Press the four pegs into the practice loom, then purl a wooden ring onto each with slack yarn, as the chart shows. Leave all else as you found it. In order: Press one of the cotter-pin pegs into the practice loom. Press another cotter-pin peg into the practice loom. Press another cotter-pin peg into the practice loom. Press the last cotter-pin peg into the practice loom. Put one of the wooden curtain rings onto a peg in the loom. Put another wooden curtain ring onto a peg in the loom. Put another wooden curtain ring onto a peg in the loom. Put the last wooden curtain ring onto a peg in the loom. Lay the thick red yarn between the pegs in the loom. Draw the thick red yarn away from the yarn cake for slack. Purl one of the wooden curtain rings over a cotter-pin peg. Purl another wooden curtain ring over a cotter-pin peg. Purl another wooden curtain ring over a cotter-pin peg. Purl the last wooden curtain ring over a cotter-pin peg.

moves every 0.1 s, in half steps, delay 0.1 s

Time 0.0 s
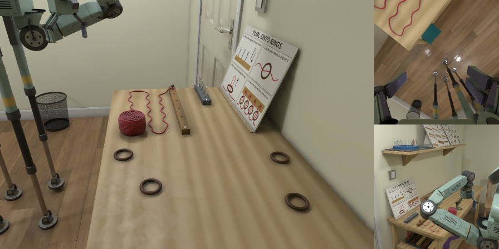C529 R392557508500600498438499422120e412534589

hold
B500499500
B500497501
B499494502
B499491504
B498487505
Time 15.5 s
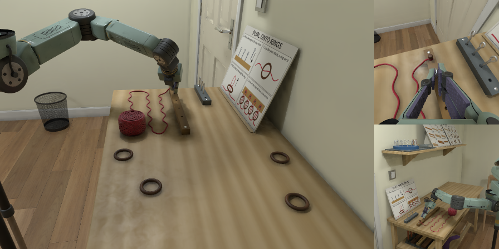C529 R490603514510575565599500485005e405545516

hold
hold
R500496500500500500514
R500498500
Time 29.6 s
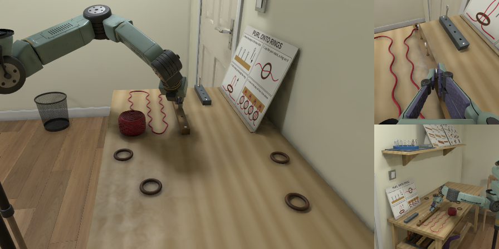C529 R496603480514574566598499479005e425540502

R502500500
R500494500
R500492500
hold
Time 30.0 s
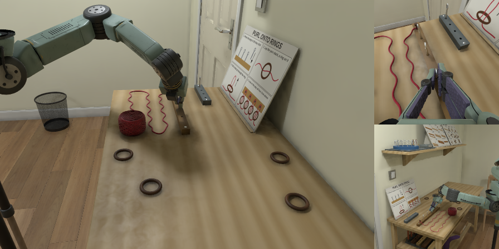C529 R496603480514575564598500479005e424540503

hold
R500494500500500500514
R500498500
R500504498500500500500
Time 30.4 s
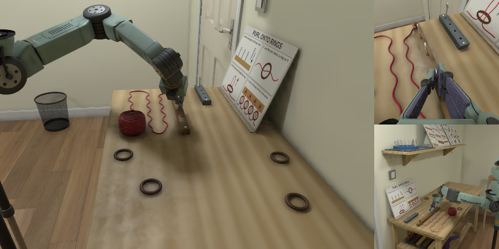C529 R496602480514575564598500479011e424539503

hold
R500502500
hold
hold
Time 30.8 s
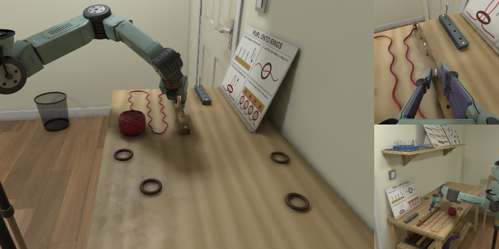C529 R496603480514575564598500479020e424540503

hold
R497484485500500500506
R496466474
R502450484500498500500
R514450511500494500500
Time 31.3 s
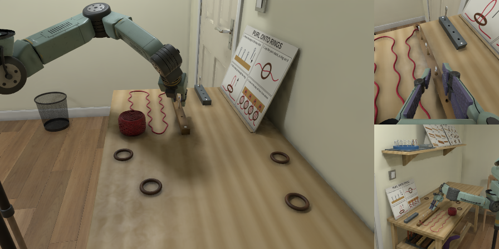C529 R496597476514575564598500479026e425537501

R527468551500492500500
R537490582500492500500
R540502602500492500500
R540502602500492500500
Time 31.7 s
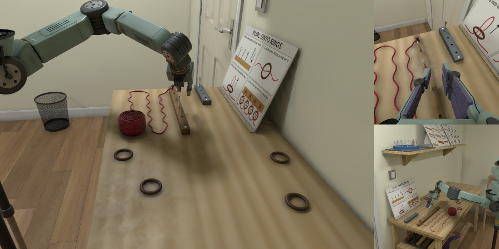C529 R502593491510576565599500485026e423536502

R542502604502492498500
R542502602502492498500
R542502602502492498500
R542502602500492498500
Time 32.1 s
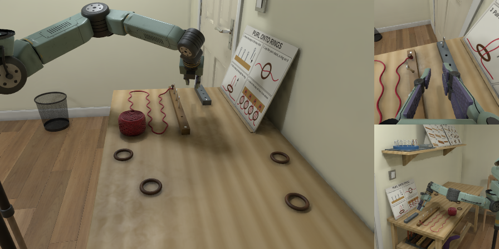C529 R510594509506575566600500491026e423538503

R539508597500492498500
R535516590500494500500
R523530577
R511542560502500498500
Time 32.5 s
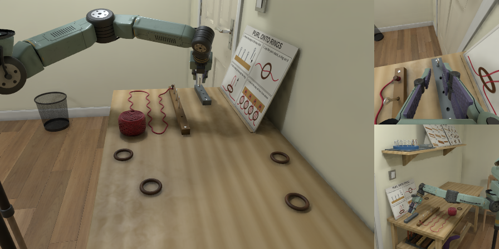C529 R518597530502576565600501496026e427544502

R504540544
R502532527
R501518513
R501506504
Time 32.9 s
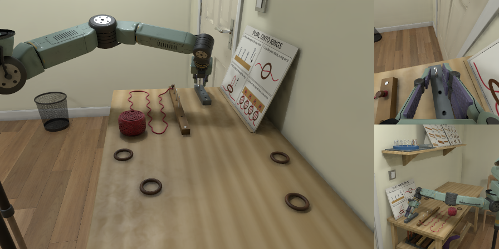C529 R518603537502575566600500496026e427548503

hold
R500500500500500500474
hold
hold
hold
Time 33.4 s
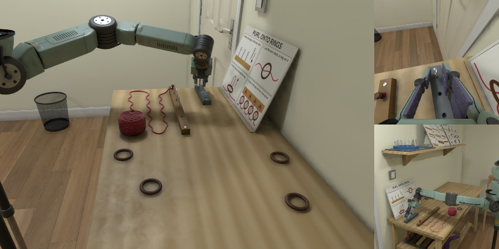C529 R518603537503575566600500496023e427548503

hold
hold
hold
hold
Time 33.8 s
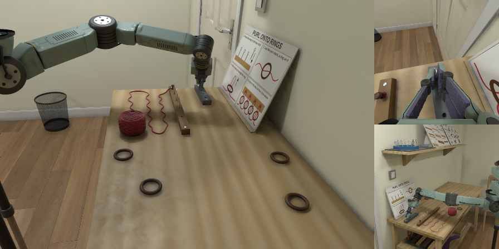C529 R518603537503575566600500496005e427548503

hold
hold
R500476500
R499452496
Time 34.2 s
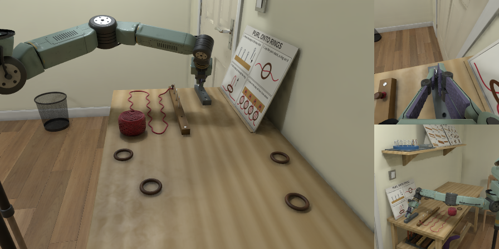C529 R518602537503575566600500496005e427548503

R492436472500502500500
R485442441500504500500
R477464413500508500500
R474486398500508502500
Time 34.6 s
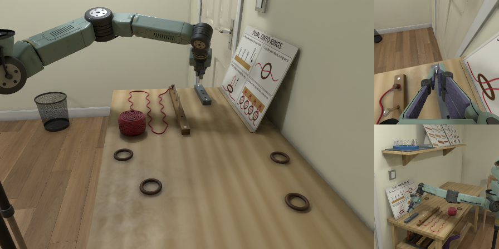C529 R515591526505575566600499493005e424540503

R472500391500508502500
R472502389500508502500
R470500387500508502500
R471500385498508502500
